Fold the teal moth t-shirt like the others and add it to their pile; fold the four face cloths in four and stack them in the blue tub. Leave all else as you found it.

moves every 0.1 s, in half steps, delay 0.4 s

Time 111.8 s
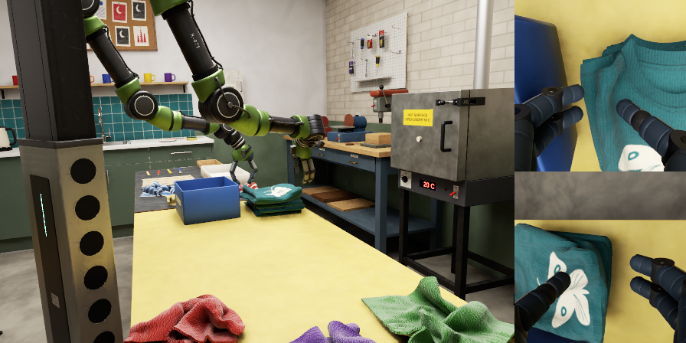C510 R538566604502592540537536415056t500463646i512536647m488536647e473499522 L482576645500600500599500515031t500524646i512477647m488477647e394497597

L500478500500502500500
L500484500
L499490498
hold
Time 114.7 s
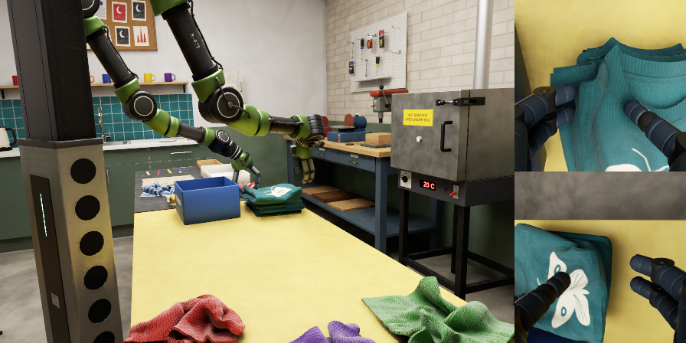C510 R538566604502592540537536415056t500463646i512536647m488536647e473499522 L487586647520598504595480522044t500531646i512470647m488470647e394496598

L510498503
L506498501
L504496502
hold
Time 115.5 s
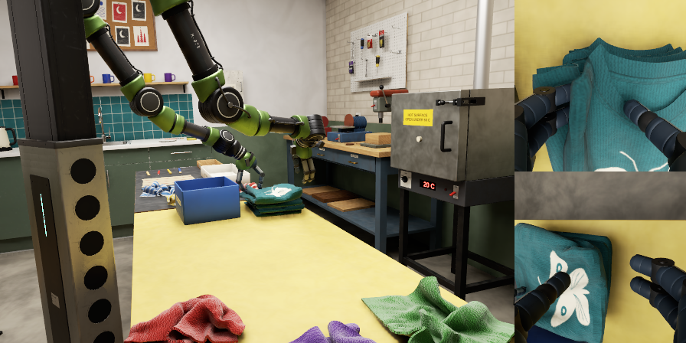C510 R538566604502592540537536415056t500463646i512536647m488536647e472499522 L491586648520598504595480522044t500531646i512470647m488470647e399493601

L497500500502500499500
L497502500
L497504500500500497500
hold
L496504498500500497500
L496504498
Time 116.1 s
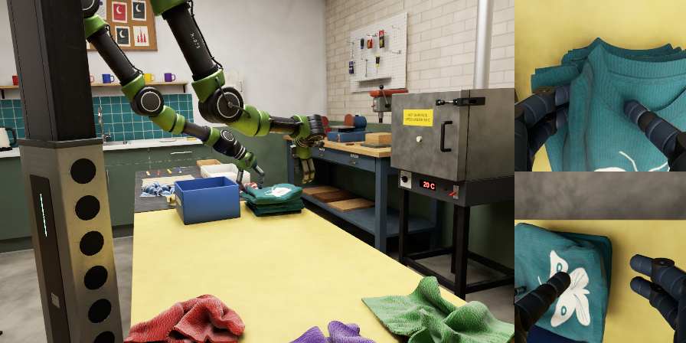C510 R538566604502592540537536415056t500463646i512536647m488536647e472499522 L491587648520598505595479522044t500531646i512470647m488470647e399493601

hold
hold
hold
hold
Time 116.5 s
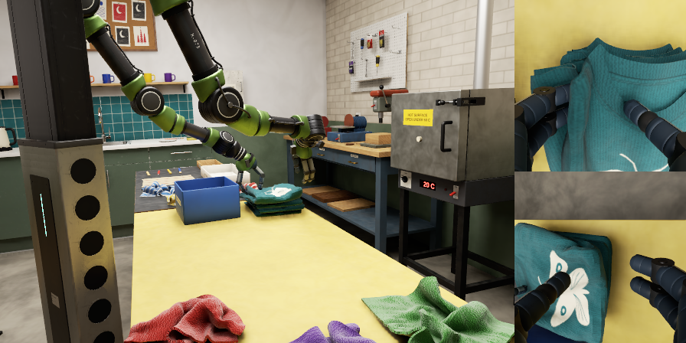C510 R538566604502592540537536415056t500463646i512536647m488536647e472499522 L491587648521598505595478522044t500531646i512470647m488470647e399493601

hold
L497500500
L497502500
L497504500
L497504500
L497502500
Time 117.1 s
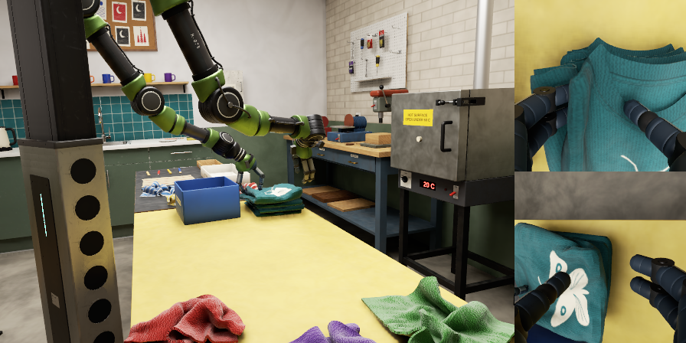C510 R538566604502592540537536415056t500463646i512536647m488536647e472499522 L491588648522597505595478522044t500531646i512470647m488470647e399493601

L497502500
hold
hold
hold
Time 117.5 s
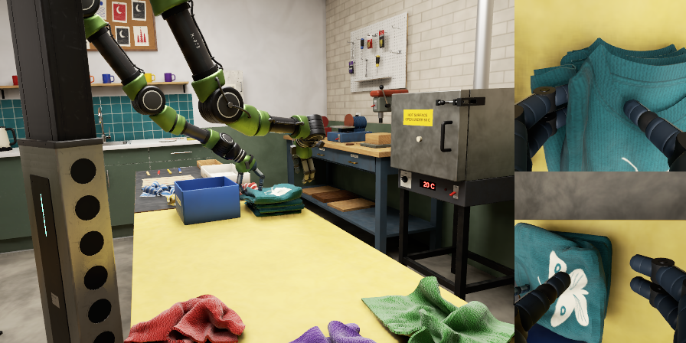C510 R538566604502592540537536415056t500463646i512536647m488536647e472499522 L491589648522598505595478522044t500531646i512470647m488470647e400492602

L499498498t500495500i500504500m500504500
L502498499t500488500i500512500m500512500
L504498499t500488500m500512500
L504498499t500494498i500504499m500505499
L506498501t500484494i500512496m500513496
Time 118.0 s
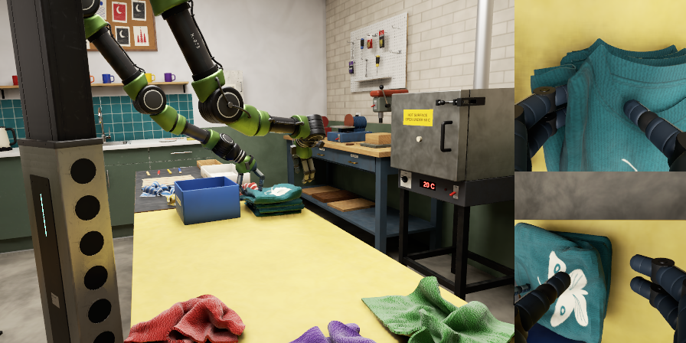C510 R538566604502592540537536415056t500463646i512536647m488536647e472499522 L491590648522597505595478522044t500531646i512470647m488470647e401491602

L506498501t500476489i500519493m500519493
L504498502t500476489i500520493m500520493
L503498500t500485493i500514495
L504496502t500491496i500509497m500509497
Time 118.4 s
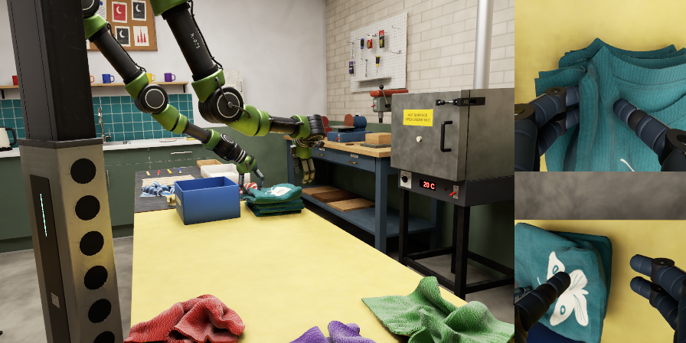C510 R538566604502592540537536415056t500463646i512536647m488536647e472499522 L492590649522598505595478522024t500521645i512480647m488480647e402490603

L503496500t500494499i500506499m500506499
Lt500497500i500504500m500504500
Lt500499501i500502500m500502500
Lt500500501i500501500m500501500
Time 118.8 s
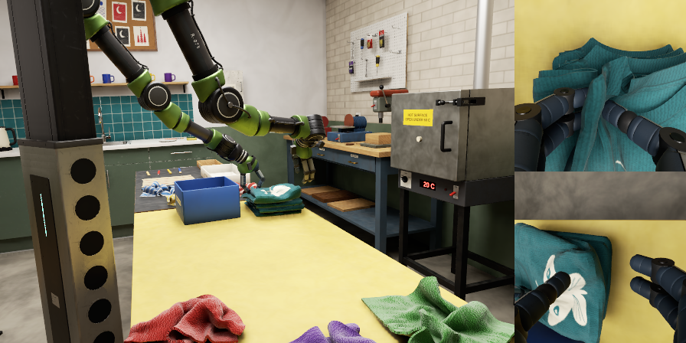C510 R538566604502592540537536415056t500463646i512536647m488536647e472499522 L493590649522597505595478522003t500508641i512489643m488489644e405488605

Lt500501501i500500501
Lt500502501i500499501m500500501
Lm500499501
Lt500502501i500499500
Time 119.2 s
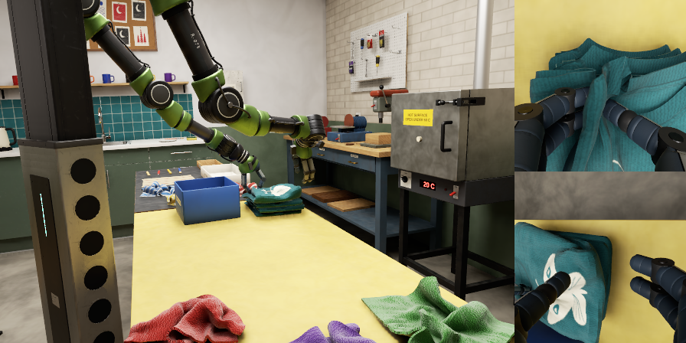C510 R538566604502592540537536415056t500463646i512536647m488536647e472499522 L494590649522597505595478522005t500510643i512489645m488488645e407487606

hold
Lt500502501
Li500499501m500499500
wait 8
Lt500501501
hold
hold
hold
hold
hold
Lt500499500
hold
hold
Lm500501500
hold
L498494497
L496490498498500501500
L495488496500502503500i500501500
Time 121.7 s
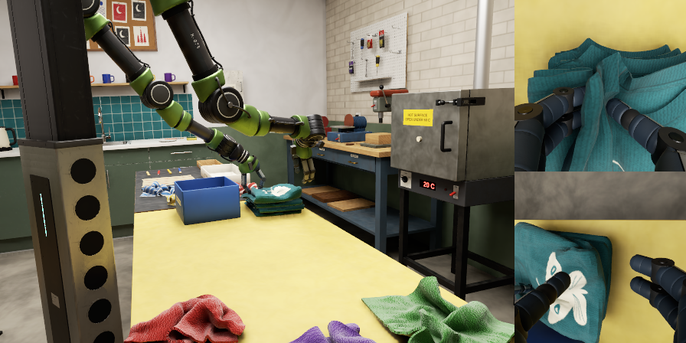C510 R538566604502592540537536415056t500463646i512536647m488536647e472499522 L494590649522597505595478522011t500514646i512486647m488486646e407487606

L495484496499502506500
L495482496499502508500
L496480498499502508500
L493482498499502508500
L493484498499502508500
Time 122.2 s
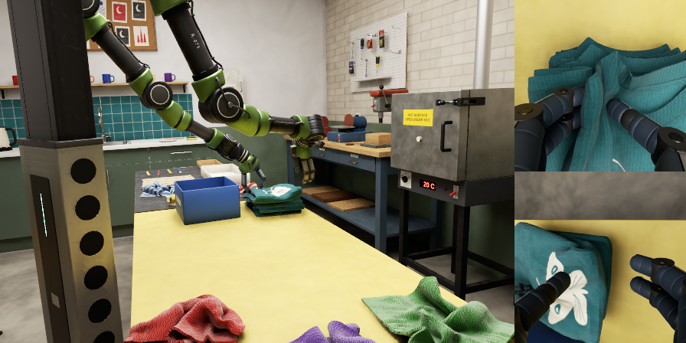C510 R538566604502592540537536415056t500463646i512536647m488536647e472499522 L494589649521598505595478522011t500514646i512486647m488486646e406487605

L489486495499500508500
L488486497499500508500
L484490495499502508500
L484492495498502507500
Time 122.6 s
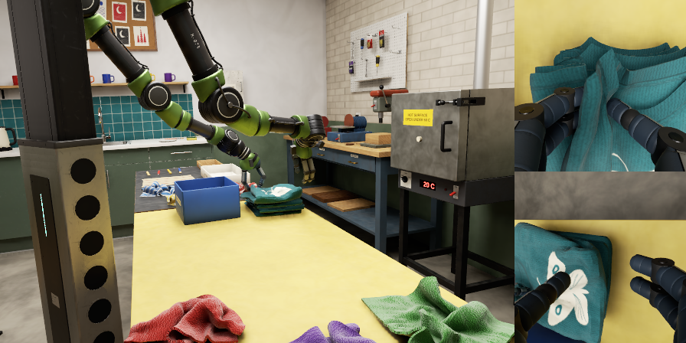C510 R538566604502592540537536415056t500463646i512536647m488536647e472499522 L494587649516599504596483521010t500514646i512487647m488486646e405489604

L482496493498502507500
L485496493
L488496494499502506500
L490496497
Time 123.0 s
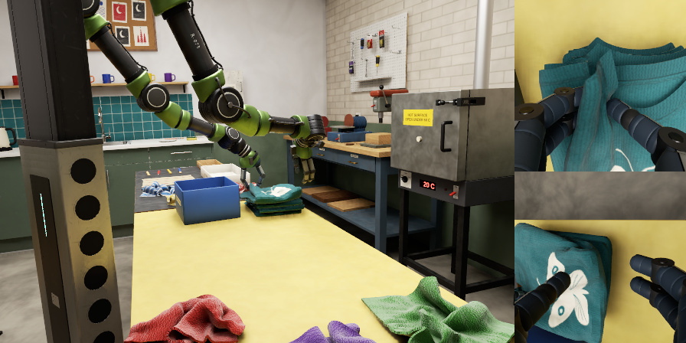C510 R538566604502592540537536415056t500463646i512536647m488536647e472499522 L492585649511599503597488520010t500514646i512487647m488486646e404490603

L492498496
hold
L496498498
hold
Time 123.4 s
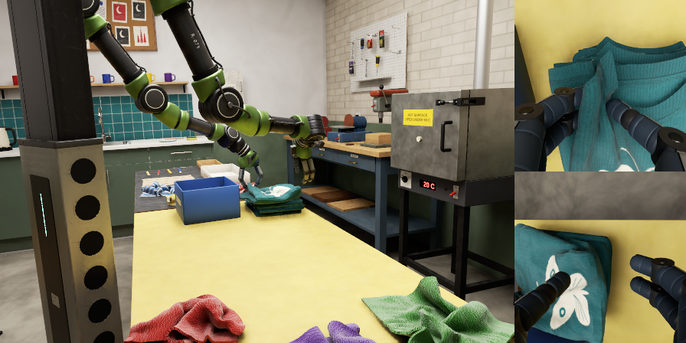C510 R538566604502592540537536415056t500463646i512536647m488536647e472499522 L490585647508600502598492519011t500514646i512487647m488486646e402491602

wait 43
Li500499500
L496496498t500506500i500494500m500494500
L496496498498500501500t500513500i500487500m500487500
L496494498t500516500i500485500m500484500
Li500488500
L494494499501500502500
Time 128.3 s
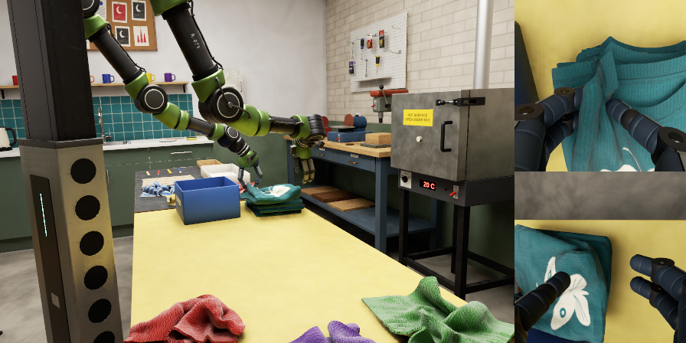C510 R538566604502592540537536415056t500463646i512536647m488536647e472499522 L489585647507600502598493519011t500514646i512486647m488486646e402491602

hold
hold
L496496498
L496494498498500501500
